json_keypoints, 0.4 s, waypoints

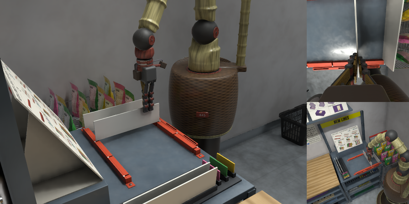R 437 -229 107, 0 0 -100, -76 -65 0, 3. Base. Camera 1493 -22 600, -90 -15 -40, -15 99 -3
{"arm": {"points": [437.1, -229.5, 227.2, 445.4, -221.5, 107.2, 427.7, -236.7, 107.2]}, "base": [0.0, 0.0, 0.000]}

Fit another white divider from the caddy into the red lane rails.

{"arm": {"points": [436.8, -229.3, 217.6, 444.2, -222.8, 97.6, 429.0, -235.8, 97.7]}, "base": [-0.1, -0.1, 0.000]}
